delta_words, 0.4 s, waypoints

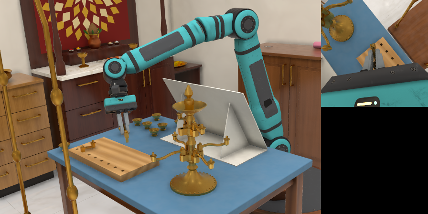R -159 483 1333, 13 87 -47, -96 0 -27, 8. Base. Camera 642, -2 29 96, 100 7 0

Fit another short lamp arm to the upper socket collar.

R right 53 up 39 near 42 ccw 30 close 8 B500500500
